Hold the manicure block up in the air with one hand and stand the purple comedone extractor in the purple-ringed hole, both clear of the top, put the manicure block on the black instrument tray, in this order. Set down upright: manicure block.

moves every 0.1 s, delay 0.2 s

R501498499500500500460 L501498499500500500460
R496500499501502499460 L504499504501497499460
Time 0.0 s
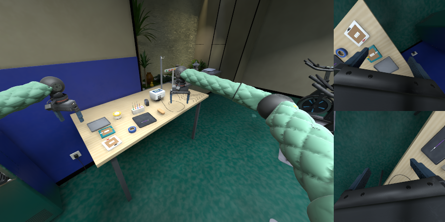C532 R524600437500600500400500504110e618560352 L360603383500600500400500504110e311564266

R489503500502505498460 L509500511502493498460
R480507502502507497460 L515502521502488497462
R474509503503508497460 L519503529503484495500
R468511504504509496460 L524505537504479493500
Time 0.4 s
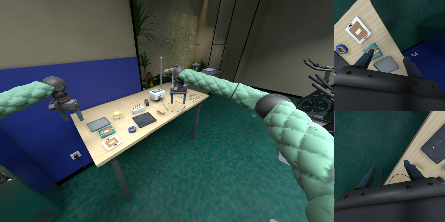C532 R519601438503600502401503510060e613560354 L363604388503600502400503495066e312565271

R465511504504510496478e460503513 L528505543504475492500
R463511503504511496500e457501513 L532506548503472490500
R464511504505511496500 L533506550503469488500e520517542
R463513504506511496500 L533508550503467486500
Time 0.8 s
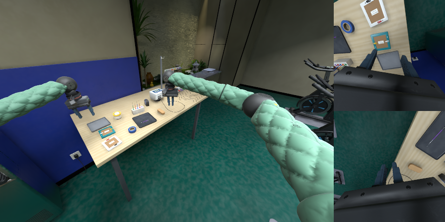C532 R505607439509599506403507525017e600561358 L374607405513599509409515461066e318571285

R462511504506511496500 L532506550502467485500
R463514503506512496500 L533508549500468485500
R463514503507512497500 L533508549499468484500
R465515504507511497500 L533509549498469483500e528518538
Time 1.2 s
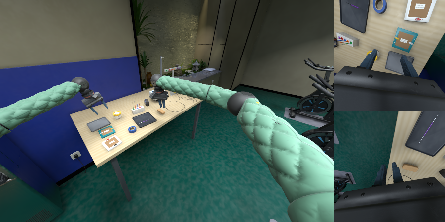C532 R489613441517598512410511541017e584562361 L387611427526595519442532425066e326577300

R464516504507511497500 L533510550497469482500
R464516503507511497500e446508502 L533511550496469481500
R465517503507511497500e445509500 L532513549495470480500
R466518503507511497500e443512498 L531514548494472480500
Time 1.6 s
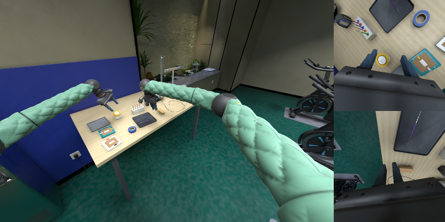C532 R473621443524596517418510557017e566565362 L400616449539587529490536407066e337584313

R467522503508511497500e444516495 L531517547493473480500
R472523503508510498500e449516494 L529519542493475481500
R477524502507509498500e453516492 L524522535493478482500
R482523501507508498500 L519522528494481484500
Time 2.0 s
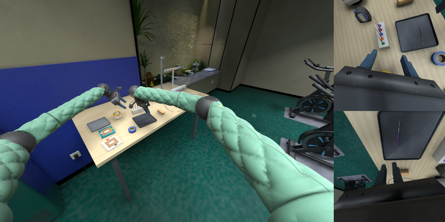C532 R459630445531592523429507570017e548568361 L413624468550578538535521409066e351591325

R486520500506508498500 L513520520495484486500
R492515499506507499500 L508515512496488489500
R495510499505506499500 L506510506497491492500
R499504499503503500500 L503503503498495495500
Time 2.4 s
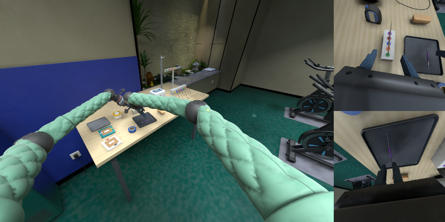C532 R453640446537589527438502579017e537573359 L419633478557570543558504419066e359599330

R500500498502501500500
hold
R501498499500500500500
hold
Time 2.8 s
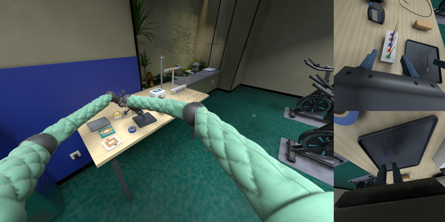C532 R452641446538588528441500580017e536574359 L419634479558568545562499421066e359600330

hold
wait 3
R502497498 L502496498
R502497497 L503495497
hold
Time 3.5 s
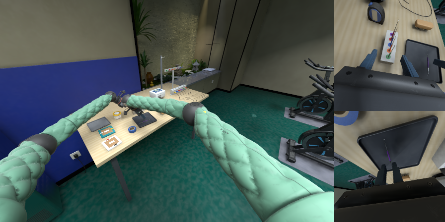C532 R452641446538588528441500580017e536573359 L419634479558568545562499421066e359600330

hold
hold
R501507499 L504504502
R500516500500501500500 L508511505
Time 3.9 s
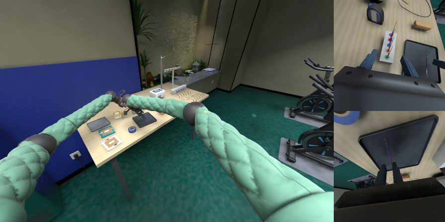C532 R452641446538588528441500580017e536573359 L420634479558568545562500421066e359600330

R500520500 L512517507
R500519499 L512520507
R501513499 L511520506e523509513
R501506498 L509518504
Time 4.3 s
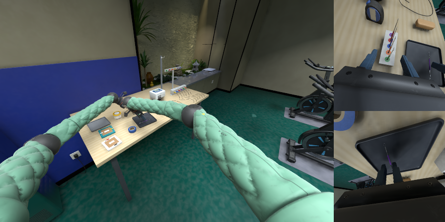C532 R452648446538588527441500581017e534578357 L423640481558568544561499421066e364603333

R501501498 L505512503
L504508501
L503503500
L501500499
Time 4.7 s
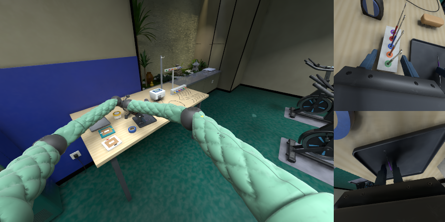C532 R452651446538588528441500581017e533580357 L426647484558568544561499421066e368605334

hold
R501498499500500500483 L500498499501500500460
L501498499501500500460
L501498499500500500460
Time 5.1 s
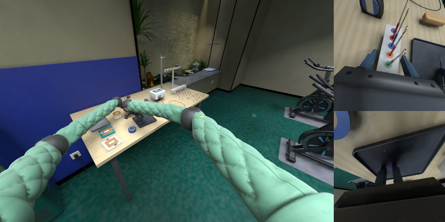C532 R452651446538588528441500581017e533580357 L426648484558568545561500421066e368606334

L501497498500500500460
L501497498500500500490
R502498498 L501497498500500500490
L501497498500500500490
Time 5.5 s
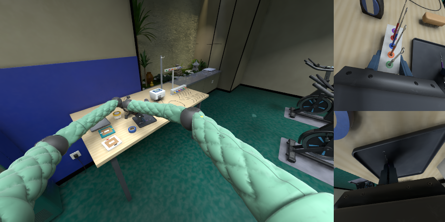C532 R452651446538588527441500581003e533580357 L426649484558568545562500421044e368606334

hold
L501497499
hold
hold
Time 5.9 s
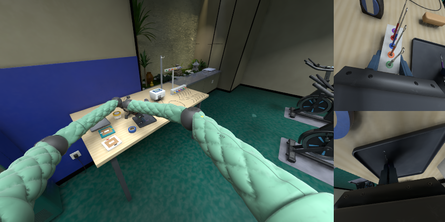C532 R452651446538588528441500581003e533580357 L426649484558568545562500421044e368606334

R501495499 L501494498
R501490499500500501500 L502491498
R501484498498501504500e491495499 L502485497500502500500
R502479498495503508500e496496499 L503481496500503500500
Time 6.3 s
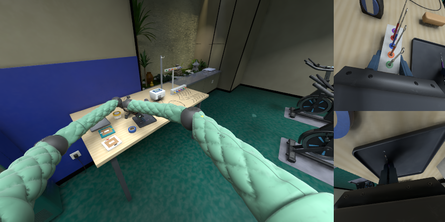C532 R452649446538588527441500581003e534579357 L427648483558568545562500421044e368605334

R503474499492504512500e499498500 L503478495501503500500
R504475500490504515500e502500500 L504477493501503499500
R507473503489504516500 L504476491500504499500
R508472503490504517500 L506477490500504500500
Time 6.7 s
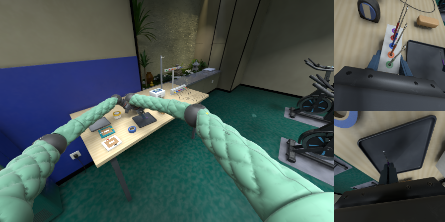C532 R453640446525596516445500584003e540575359 L428641482559569542558500418044e366603334

R512471505490505517500 L507480488501504500500
R513471506491505517500 L509482485501504499500
R515471507491505517500 L510484483500504499500
R515472507491504517500 L511486483500503499500
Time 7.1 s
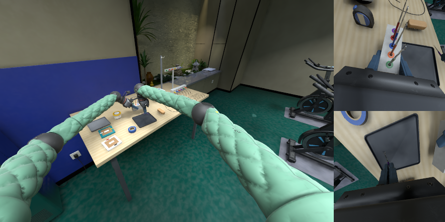C532 R457629449501600501451500587003e549575360 L430634477562569538553500415044e363601332

R516473508491504517500 L512488482500503500500e501500501
R517473509492505517500 L511489481501504500500e500501500
R517474508492505517500 L512490481501504499500e501503500
R517474508492504518500 L512492480500504499500e502505500
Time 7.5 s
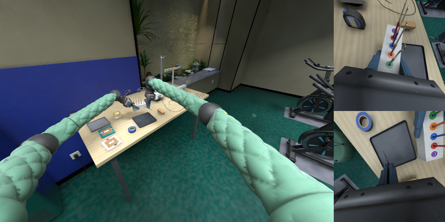C532 R463618453477597489457500590003e558576361 L435630470563569535549500413044e359600330

R517474509493504518500 L512493480500504499500e502505500
R516473509493505518500 L512493481500504499500e502505499
R514472509493505518500 L512494481500504500500
R510473509493505518500 L512494481501504500500
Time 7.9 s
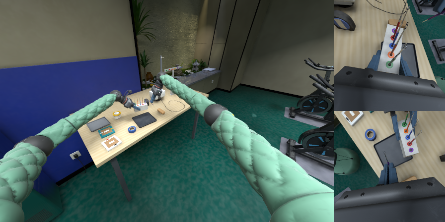C532 R469607457452586481463500593003e564578361 L440629462566569531543500410044e356600327

R498478504494504518500 L511495482501504499500
R486486500495504518500 L510495483500503499500
R479495496495505519500e482516498 L509495484500504499500
R479502494495505518500e484520497 L508496486500504499500
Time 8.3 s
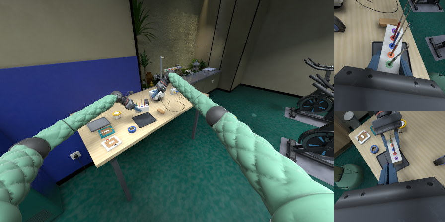C532 R469599460430568477469500595003e565582360 L444628455567569528538500408044e353601325

R484504494496504515500 L507496490500503500500
R487503494497502510500 L505496494500503500500
R492500496499501506500 L502495496
R495499497
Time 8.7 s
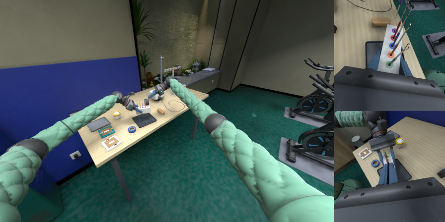C532 R461600459417551478474500597003e564592358 L447627451568569524534500406044e353601324

R499498498 L500496499501500499500
L501496499
hold
hold
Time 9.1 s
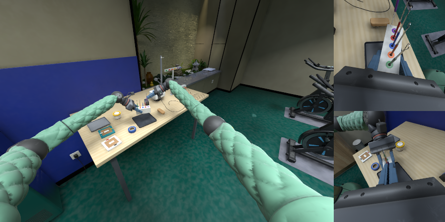C532 R460601459415549478475500597003e564593358 L447627451569568524533500406044e353602324

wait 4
R501498497
R502498496
R504499494
R504500494
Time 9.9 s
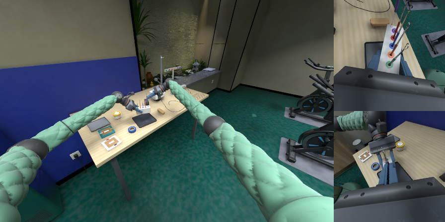C532 R460601458415549478475500597003e564593358 L447627451569568524533500406044e353602324

R504501494
R503500494499500501500
R503501495
R502502496
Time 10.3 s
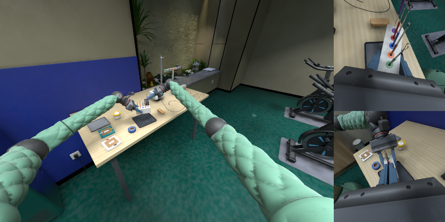C532 R461602456415548478475500597003e567596357 L447627451569568524533500406044e353602324

R501503497
R501504498
R501504499
R501504499
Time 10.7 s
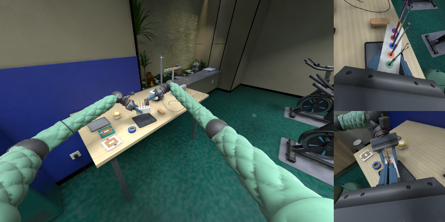C532 R461604456415548478475501597003e567598356 L447627451569568524533500406044e353602324

R501503498
R502503498
R502504498
R501504498
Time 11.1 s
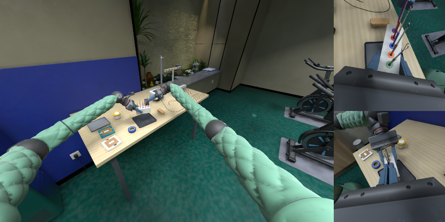C532 R461606456415548478475501597003e567599356 L447627451569568524533500406044e353602324

R501504498
R501503499
R501503499
R501503498
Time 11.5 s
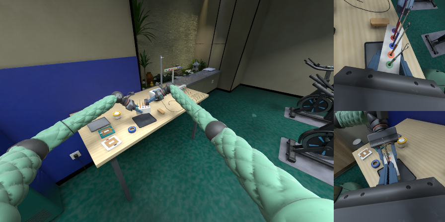C532 R461609456415548478475501597003e567600356 L447627451569568524533500406044e353602324

R501503498
R501504498
R501503498
R501503498
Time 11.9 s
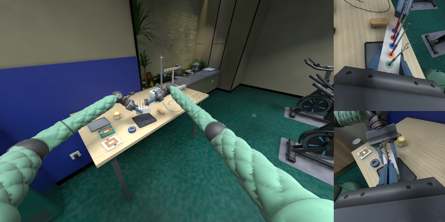C532 R461611456415548478475501597003e566601355 L447627451569568524533500406044e353602324

R501502499
R501501499
R501499498
hold
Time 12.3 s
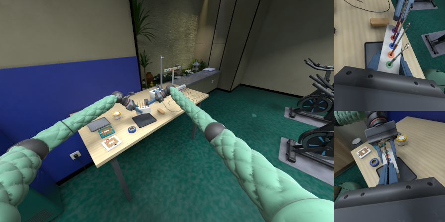C532 R461613456415548478475501597003e566602355 L447627451569568524533500406044e353602324

hold
R501498499500500500513
hold
hold
hold
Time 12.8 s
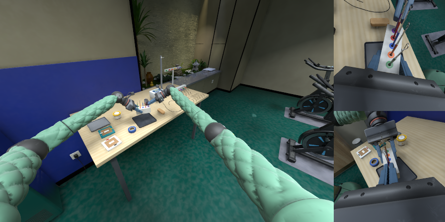C532 R461613456415548478475501597013e566602355 L447627451569568524533500406044e353602324

R502497498500500500509
R508496499
R515494501
R524492504
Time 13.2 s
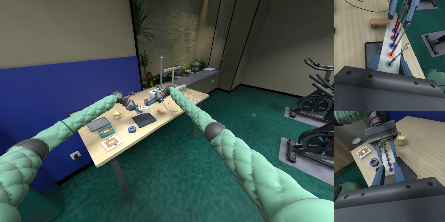C532 R462613456415548477475501597025e567602355 L447627451569568524533500406044e353602324

R531490506e502486504
R537489508e505483504
R540487509
R538488508
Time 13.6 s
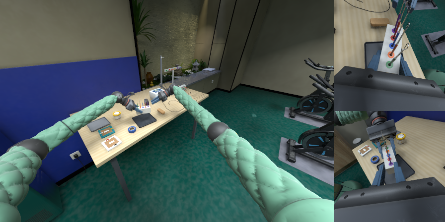C532 R472610458415548478475501597025e573599356 L447627451569568524533500406044e353602324

R533490506
R526492504
R519493503
R510495500
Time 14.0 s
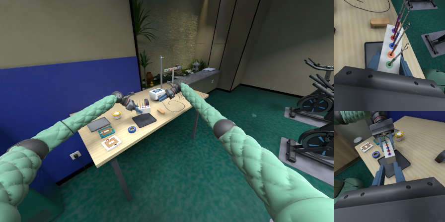C532 R487607462415548478475501597025e579596356 L447627451569568524533500406044e353602324

hold
hold
hold
hold
